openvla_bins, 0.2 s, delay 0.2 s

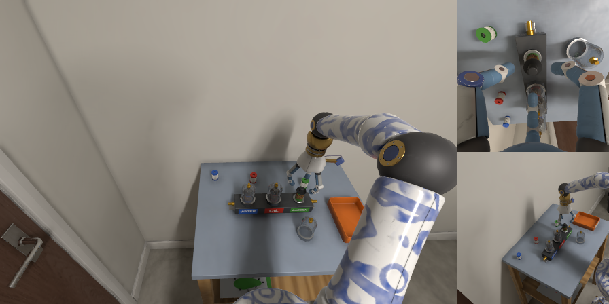R 274 112 798, -1 76 65, -55 54 -64, 62, tips 0 -39 146, 34 19 146, -34 19 146. Base. Camera 749, 0 -76 -65

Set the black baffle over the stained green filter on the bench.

128 134 134 128 128 128 91 128 129 128 127 127 128 129 127 128 128 128 128
